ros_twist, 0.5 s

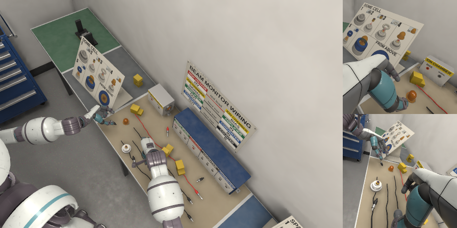R 514 -245 1003, -2 8 -100, 76 65 4, 32, tips 24 22 136, 24 94 139, 9 54 93. L 602 64 957, 46 -63 -62, -81 -58 0, 33, tips 21 -21 154, 22 -95 155, 9 -54 93. Camera 116 -538 2293, 46 21 -86, 53 -85 8

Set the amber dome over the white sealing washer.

right_twist: {linear: {x: 0.000, y: 0.000, z: 0.000}, angular: {x: 0.00, y: 0.00, z: 0.00}}
right_gripper: {position: 0.033}
right_thumb: {thumb_x: 0.000, thumb_y: 0.000, thumb_z: 0.000}
right_index: {index_x: 0.000, index_y: 0.000, index_z: 0.000}
right_middle: {middle_x: 0.000, middle_y: 0.000, middle_z: 0.000}
left_twist: {linear: {x: 0.071, y: -0.084, z: -0.057}, angular: {x: 0.01, y: 0.01, z: 0.00}}
left_gripper: {position: 0.033}
left_thumb: {thumb_x: 0.000, thumb_y: 0.000, thumb_z: 0.000}
left_index: {index_x: 0.000, index_y: 0.000, index_z: 0.000}
left_middle: {middle_x: 0.000, middle_y: 0.000, middle_z: 0.000}
